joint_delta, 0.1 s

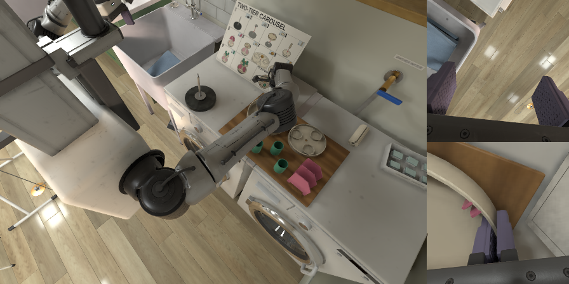R joints 92 14 -126 48 -63 66 -87, 693 -191 27, 0 0 -100, 91 40 0, 4. L joints 70 75 -36 121 109 -111 -20, 375 377 320, 7 -19 -98, -94 -34 0, 94. Torso joints 476. Base. Camera 37 -388 770, 35 31 -88, 64 -77 -2

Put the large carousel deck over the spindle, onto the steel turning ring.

R509503501507501505507496 L500499500500500500500500 B500500500
